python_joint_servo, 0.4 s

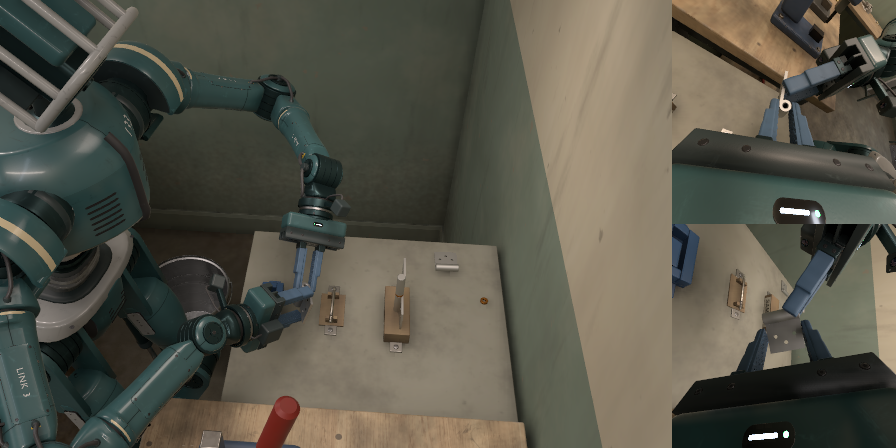R joints 57 49 -85 125 -165 26 -36, 432 -7 163, 52 77 -38, 26 28 93, 47. L joints 50 46 -60 112 -84 49 -13, 430 31 175, 9 -83 -55, -88 -32 34, 15. Torso joints 465. Base. Camera 684 -744 1170, -17 67 -72, 96 27 2
right.servo_j([1.001, 0.861, -1.489, 2.179, -2.876, 0.455, -0.631])
right.gripper.move(0.047)
left.servo_j([0.873, 0.812, -1.045, 1.950, -1.469, 0.857, -0.233])
left.gripper.move(0.015)
torso.move(0.465)
base.move(0.000, 0.000, 0.000)

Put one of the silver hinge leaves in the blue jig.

right.gripper.move(0.062)
left.gripper.move(0.000)
